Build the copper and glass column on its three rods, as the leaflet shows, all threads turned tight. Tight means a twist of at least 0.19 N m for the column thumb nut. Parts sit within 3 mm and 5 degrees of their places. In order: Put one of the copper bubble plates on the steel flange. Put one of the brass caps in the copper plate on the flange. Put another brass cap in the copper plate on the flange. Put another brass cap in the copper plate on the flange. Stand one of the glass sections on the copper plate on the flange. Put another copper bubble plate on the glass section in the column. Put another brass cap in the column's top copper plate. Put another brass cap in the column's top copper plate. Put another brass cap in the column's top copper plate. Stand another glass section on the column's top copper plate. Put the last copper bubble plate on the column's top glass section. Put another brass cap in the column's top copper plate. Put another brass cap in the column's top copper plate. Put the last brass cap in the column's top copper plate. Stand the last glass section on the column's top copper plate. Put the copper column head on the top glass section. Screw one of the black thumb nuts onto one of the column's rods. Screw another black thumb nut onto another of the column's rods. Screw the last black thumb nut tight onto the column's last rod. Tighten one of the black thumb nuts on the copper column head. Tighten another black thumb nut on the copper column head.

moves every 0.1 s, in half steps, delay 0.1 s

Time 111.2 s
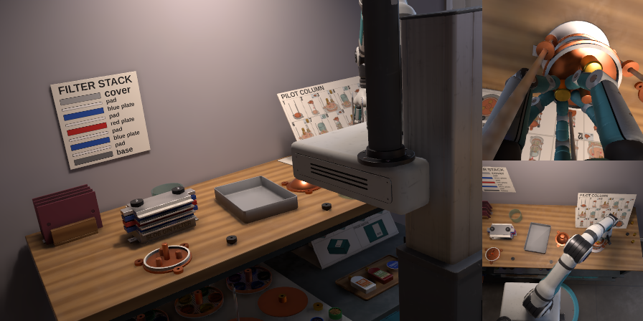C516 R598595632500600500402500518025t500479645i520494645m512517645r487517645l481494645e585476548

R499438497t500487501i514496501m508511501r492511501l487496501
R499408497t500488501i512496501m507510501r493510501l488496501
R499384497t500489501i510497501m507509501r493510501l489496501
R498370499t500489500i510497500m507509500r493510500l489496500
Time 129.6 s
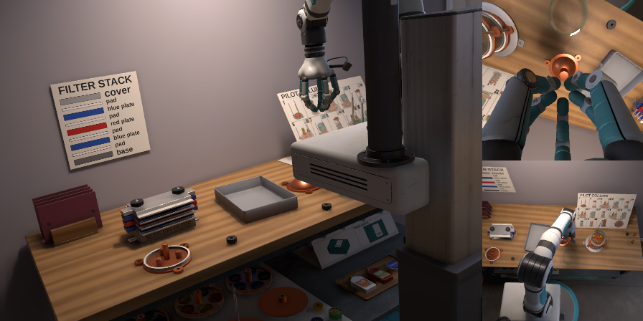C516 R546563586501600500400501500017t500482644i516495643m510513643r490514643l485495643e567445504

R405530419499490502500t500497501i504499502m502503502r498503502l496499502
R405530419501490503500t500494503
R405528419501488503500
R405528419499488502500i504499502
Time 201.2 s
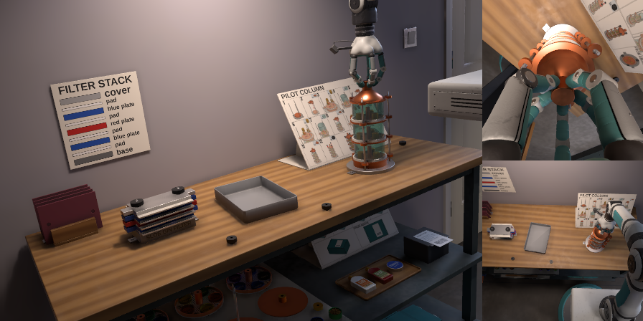C516 R594554625500600500590500544025t500479645i520494646m512517646r488516646l481494646e640435554

R503500499t500519488i473507482m484477481r515477482l527508481
Rt500507497i490503495m494491495r506492495l510503495
Rt500499500i500500501m500500501r500500501l500500501
R503498499i501500500m500501500r500501500l499500500
Rm500500499
R503498499t500500499i500500499m500500499r500500499l500500499
R503492499t500498499i502499499m501502499r499502499l498499499
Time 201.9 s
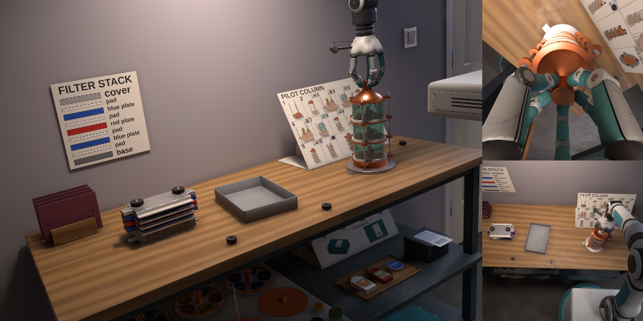C516 R594554625500600500590500543029t500477646i522493646m513518646r487518646l479493647e640435554

R504482498t500496499i503499499m502503499r498503499l497499499
R502462497t500497500m502502500
R504442500500498500500i502499501m502502501r498502501l497499501
R516430515500484500500t500499501i502499501r498502501
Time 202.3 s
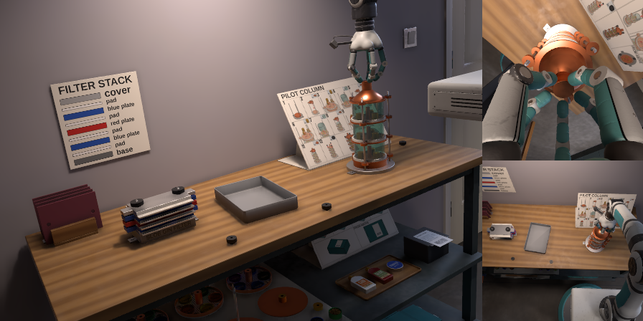C516 R594548625500600500590500544035t500474645i525492645m515521646r485521645l476492646e642434552

R531438532500468500500t500499501m501501501l498499501
R549492553500450500500
R562554569500436500500l499500500
R567588577498428499500m500501500
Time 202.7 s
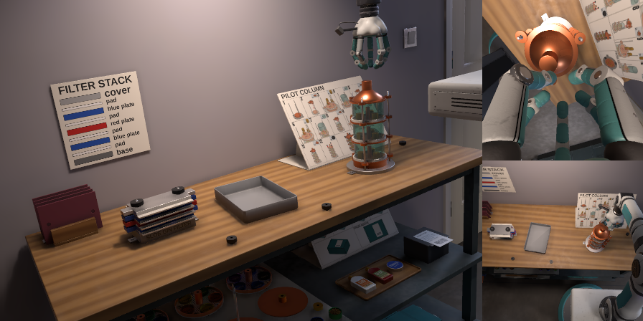C516 R601542634500600500574500567038t500473646i526491646m516522647r484522646l474491647e644433552

R567590577500426500500
R569590573502428501500
R569588573503428499500
R568588572503426499500
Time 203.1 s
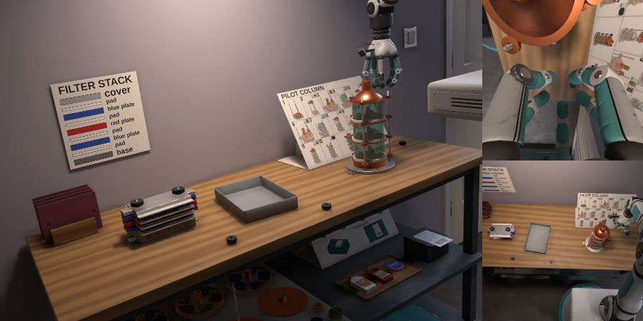C516 R616562650499600499529501596039t500473646i526491646m516522647r484522646l474492647e644441569

R566590574503426499500
R566590574502428501500
R565588573500428500500
R564586570501430498500
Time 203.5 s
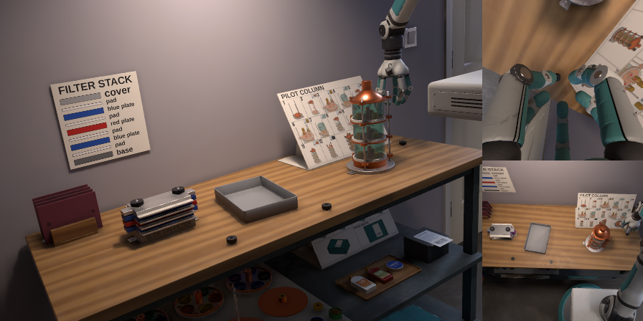C516 R630581667499600499476501597039t500473646i526491646m516523647r484522646l474492647e646454586

R557580563503438499500
R539566542503458499500
R519548519503478499500
R506524506
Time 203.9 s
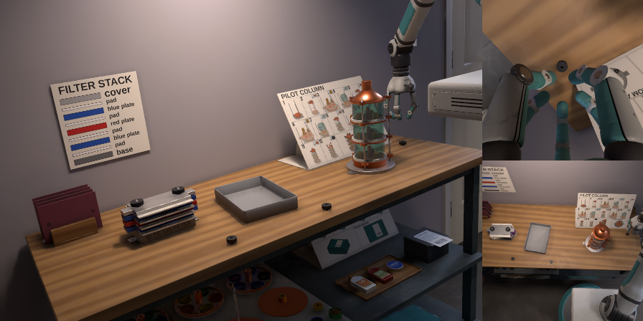C516 R640597678500600499441501581039t500473646i526491646m516523647r484522646l474492647e650470599

R500506500502498501500
hold
hold
hold
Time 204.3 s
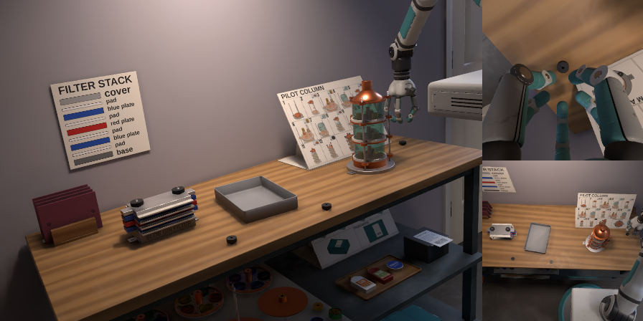C516 R640600679499600500439500579039t500473646i526491646m516523647r484522646l474492647e651472600

hold
R499498497
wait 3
R498516499m500499500l501500500
R498538499t500504498i494502497m496494497r504495497l507502497
R499558497t500501500i499500500m499499500r501500500l501500500
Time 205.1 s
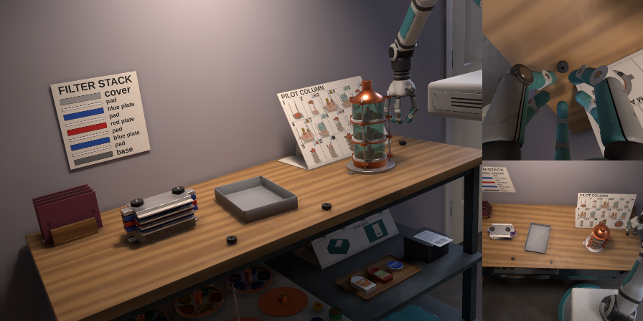C516 R640601679499600500439500579039t500473646i526491646m516522647r484522646l474492647e650473601

R501566498t500502500i497501499m498497499r502497499l503501499
R501564498t500507498i490503496m494492496r506492496l510503496
R501554498t500499501i501500501m501501501r499501501l498500501
R501542498l496499502
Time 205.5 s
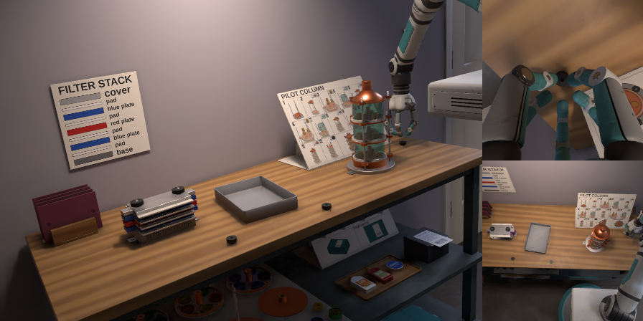C516 R640615679499600499439500579029t500477645i521493644m513518645r487518644l479493645e650482605

R501532498t500496502
R501518498
hold
hold
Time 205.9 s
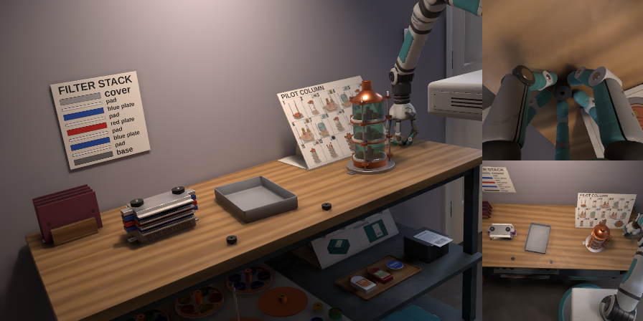C516 R640622679499600500439500579035t500474647i524492646m515520646r485521646l476492646e649488607

hold
Rt500504500i497501500m498497500r501498500l503501500
R499498497501498498500t500506500i496501500m497496500r502497500l505501500
Ri496502500m497496500r503496500
Rt500504500i496502500m497496500r503496500l505501500
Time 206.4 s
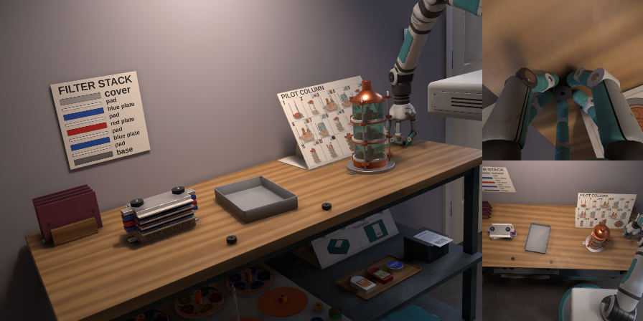C516 R640622679500600500439500579029t500478647i522493646m513518647r486519646l479493647e649487607

Ri496501500r503496500l503501500
Rt500505498i494502497m496494497r503495497l506502497
R501498498500498500500t500510494i487504492m491488492r507490493l514505492
R501494498t500511494i485505491m490487491r508489492l516505491
